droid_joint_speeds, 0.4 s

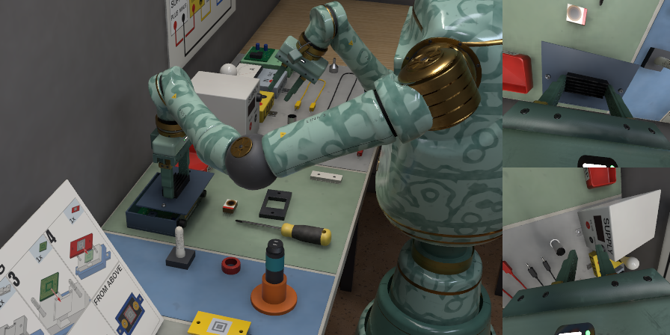R joints 13 15 -7 138 132 147 48, 416 -244 144, 50 0 -87, 87 -2 50, 35. L joints 66 15 -63 70 96 -118 -96, 548 105 78, 0 0 -100, 3 100 0, 71. Torso joints 360. Base. Camera 55 1294 900, 23 -82 -52, -96 -27 1

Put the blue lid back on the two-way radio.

[0.00, 0.00, 0.00, 0.00, 0.00, 0.00, 0.00, 0.68, 0.01, -0.04, 0.01, -0.11, -0.05, 0.05, -0.09, 0.44, 0.000, 0.000, 0.000, 0.000]
